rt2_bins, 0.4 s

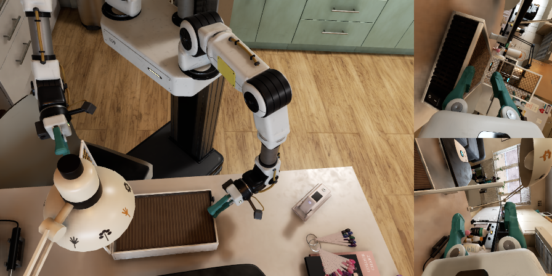R 516 173 321, 41 89 -21, 9 19 98, 72. L 284 468 92, 91 -22 -34, 33 -8 94, 30. Camera 634 644 984, -48 -33 -81, -67 74 9

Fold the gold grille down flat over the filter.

0 130 132 128 129 127 127 0 128 128 128 128 128 128 150
